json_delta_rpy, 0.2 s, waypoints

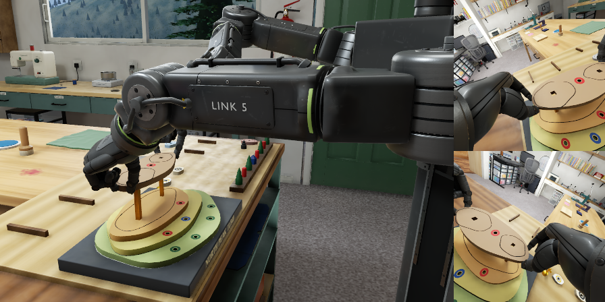R 549 -83 143, 13 29 -95, 94 -35 2, 11, tips 7 22 105, 12 56 106, 5 37 61, -9 33 54, -18 33 49. L 631 75 142, -13 -34 -93, -90 43 -3, 6, tips 13 -26 105, 13 -52 106, 6 -36 62, -8 -34 56, -18 -33 50. Base. Camera 599 630 366, -22 -93 -30, -97 23 1

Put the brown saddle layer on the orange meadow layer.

{"right": {"position": {"x": 2.3, "y": 2.8, "z": -11.8}, "rotation": {"roll": 0.1, "pitch": -0.1, "yaw": 0.0}, "grip": 0.00, "thumb": {"thumb_x": 6.2, "thumb_y": 5.5, "thumb_z": -0.4}, "index": {"index_x": 0.3, "index_y": -3.0, "index_z": -0.6}, "middle": {"middle_x": 0.0, "middle_y": -0.1, "middle_z": -0.2}, "ring": {"ring_x": -0.1, "ring_y": 0.1, "ring_z": 0.6}, "little": {"little_x": 0.8, "little_y": 0.0, "little_z": 0.4}}, "left": {"position": {"x": -0.5, "y": -2.9, "z": -12.9}, "rotation": {"roll": -0.3, "pitch": 0.2, "yaw": -0.2}, "grip": 0.00, "thumb": {"thumb_x": 4.0, "thumb_y": -7.0, "thumb_z": -2.9}, "index": {"index_x": 1.9, "index_y": 8.6, "index_z": -2.3}, "middle": {"middle_x": -0.1, "middle_y": 0.1, "middle_z": -0.5}, "little": {"little_x": 0.1, "little_y": 0.0, "little_z": 0.0}}}
